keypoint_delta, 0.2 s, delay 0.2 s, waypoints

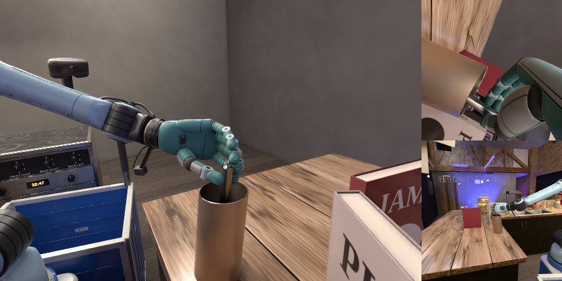R 15 180 397, 49 23 -84, 85 8 51, 13, tips 18 39 148, 25 70 149, 4 71 149, -15 66 145, -33 68 130. Camera 399, -1 27 96, 100 5 0

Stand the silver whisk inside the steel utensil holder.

R499502499514504509491502495t499509498i500495498m500499500r500498499
